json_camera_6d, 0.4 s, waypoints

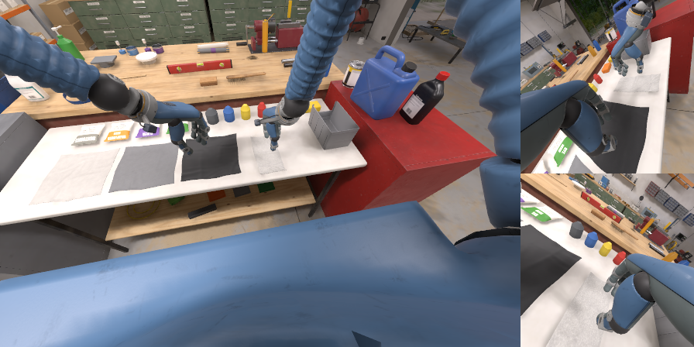R 51 -161 832, 0 58 82, -19 -80 57, 62, tips 26 31 198, 37 119 200, 7 119 200, -22 119 194. L -263 -118 703, 0 58 82, -56 68 -48, 43, tips 27 -41 198, 37 -109 200, 7 -109 200, -22 -110 194. Camera 1474, 0 -58 -81
{"right": {"position": [0.051, -0.161, 0.832], "rotation": [-0.981, 0.156, -0.115, -0.194, -0.800, 0.567], "gripper": 0.062, "thumb": [0.026, 0.031, 0.198], "index": [0.037, 0.119, 0.200], "middle": [0.007, 0.119, 0.200], "ring": [-0.022, 0.119, 0.194]}, "left": {"position": [-0.263, -0.118, 0.703], "rotation": [0.827, 0.461, -0.322, -0.562, 0.675, -0.478], "gripper": 0.043, "thumb": [0.027, -0.041, 0.198], "index": [0.037, -0.109, 0.200], "middle": [0.007, -0.109, 0.200], "ring": [-0.022, -0.110, 0.194]}}

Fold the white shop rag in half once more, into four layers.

{"right": {"position": [0.033, -0.124, 0.877], "rotation": [-0.978, 0.167, -0.122, -0.207, -0.802, 0.561], "gripper": 0.062, "thumb": [0.026, 0.030, 0.198], "index": [0.037, 0.119, 0.200], "middle": [0.007, 0.118, 0.200], "ring": [-0.022, 0.119, 0.194]}, "left": {"position": [-0.264, -0.118, 0.704], "rotation": [0.827, 0.460, -0.323, -0.562, 0.675, -0.478], "gripper": 0.042, "thumb": [0.027, -0.041, 0.198], "index": [0.037, -0.109, 0.200], "middle": [0.007, -0.110, 0.199], "ring": [-0.022, -0.110, 0.194]}}
